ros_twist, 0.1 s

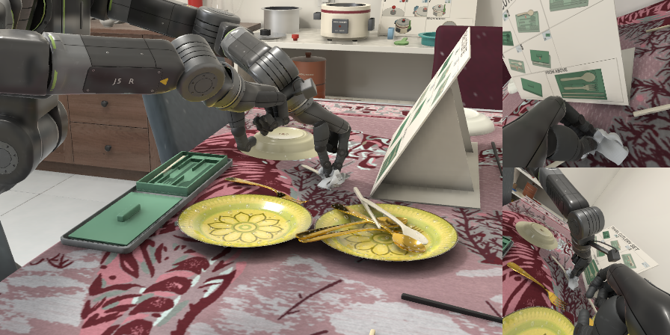R 460 -254 887, 21 27 -94, 58 74 34, 9, tips 18 30 106, 18 64 108, 7 44 74, -10 41 66, -22 39 60. L 594 -87 782, 6 -11 -99, -91 -41 0, 0, tips 16 -39 126, 25 -51 126, 6 -48 126, -10 -43 56, -22 -42 51. Base. Camera 479 -1302 1197, -3 95 -32, 100 3 -1

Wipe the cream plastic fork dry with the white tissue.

right_twist: {linear: {x: -0.002, y: 0.003, z: 0.002}, angular: {x: 0.00, y: 0.00, z: 0.00}}
right_gripper: {position: 0.008}
right_thumb: {thumb_x: 0.000, thumb_y: 0.000, thumb_z: 0.000}
right_index: {index_x: 0.000, index_y: 0.000, index_z: 0.000}
right_middle: {middle_x: 0.000, middle_y: 0.000, middle_z: 0.000}
right_ring: {ring_x: 0.000, ring_y: 0.000, ring_z: 0.000}
right_little: {little_x: 0.000, little_y: 0.000, little_z: 0.000}
left_twist: {linear: {x: -0.040, y: 0.031, z: -0.021}, angular: {x: 0.00, y: 0.00, z: 0.00}}
left_gripper: {position: 0.000}
left_thumb: {thumb_x: 0.000, thumb_y: 0.000, thumb_z: 0.000}
left_index: {index_x: 0.000, index_y: 0.000, index_z: 0.000}
left_middle: {middle_x: 0.000, middle_y: 0.000, middle_z: 0.000}
left_ring: {ring_x: 0.000, ring_y: 0.000, ring_z: 0.000}
left_little: {little_x: 0.000, little_y: 0.000, little_z: 0.000}
cmd_vel: {linear: {x: 0.000, y: 0.000}, angular: {z: 0.00}}
